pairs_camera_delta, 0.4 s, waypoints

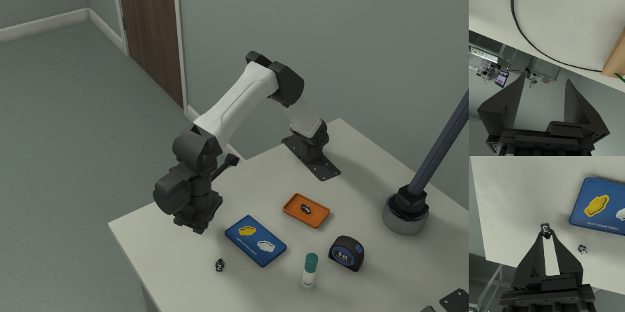R -62 136 1104, -4 71 71, 90 33 -28, 19. L 308 340 769, -74 65 18, 51 71 -48, 75. Camera 1685, 0 -75 -67

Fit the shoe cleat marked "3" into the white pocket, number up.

R: position x=+26 y=+8 z=-11 rotation rx=+0.6 ry=+18.7 rz=+15.2 grip=-3
